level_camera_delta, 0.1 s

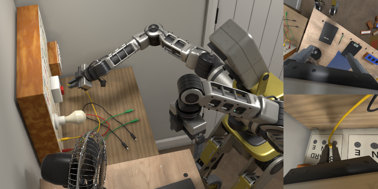R -361 1257 1298, -77 62 16, 6 32 -95, 10. L 106 895 686, 0 100 0, 50 0 -87, 110. Base. Camera 1367, -2 72 70, 100 2 0

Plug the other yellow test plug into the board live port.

R492503497502487500490 B500500500
